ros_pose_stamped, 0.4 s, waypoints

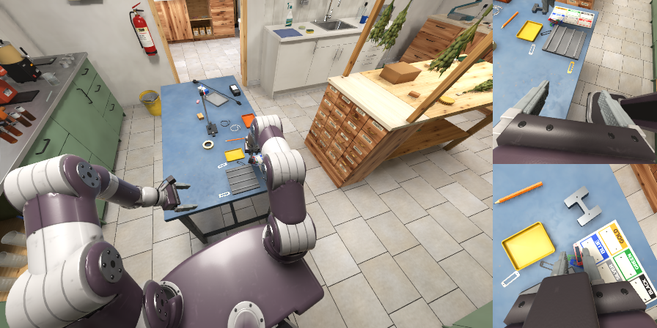R 581 -370 80, 35 -22 -91, -45 -89 4, 30. L 405 43 183, 6 -68 -73, -100 0 -8, 94. Camera 10 -34 849, 53 -27 -80, -45 -89 0
right_pose: {position: {x: 0.5807, y: -0.3704, z: 0.0803}, orientation: {x: 0.953, y: -0.220, z: 0.199, w: 0.068}}
right_gripper: {position: 0.0297}
left_pose: {position: {x: 0.4051, y: 0.0426, z: 0.1827}, orientation: {x: 0.648, y: -0.668, z: 0.285, w: 0.229}}
left_gripper: {position: 0.0940}

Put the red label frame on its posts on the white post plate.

right_pose: {position: {x: 0.5882, y: -0.3725, z: 0.0665}, orientation: {x: 0.955, y: -0.198, z: 0.207, w: 0.073}}
left_pose: {position: {x: 0.4046, y: 0.0426, z: 0.1829}, orientation: {x: 0.648, y: -0.668, z: 0.286, w: 0.229}}
